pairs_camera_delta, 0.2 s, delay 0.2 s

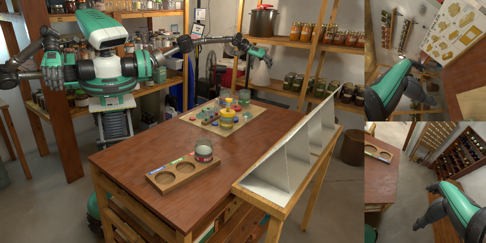R -528 -164 1051, -1 90 45, 32 43 -85, 96, tips 15 -12 123, 21 106 124, 4 106 125, -13 107 122, -28 104 102. L 471 -329 1449, 39 66 64, -83 -5 56, 91, tips 15 6 124, 24 -100 126, 6 -99 125, -10 -40 66, -22 -39 59. Base. Camera 686, 0 -89 -45

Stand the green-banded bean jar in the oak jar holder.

R: position x=+0 y=+0 z=+0 | L: position x=+0 y=-13 z=+106 rotation rx=-9.2 ry=-16.4 rz=-2.4 grip=-1 thumb thumb_x=+0 thumb_y=+1 thumb_z=+0 middle middle_x=+0 middle_y=+0 middle_z=+0 ring ring_x=+0 ring_y=+0 ring_z=-1 little little_x=+0 little_y=+0 little_z=+0 | base forward=+0 left=+0 turn_left=+0.0
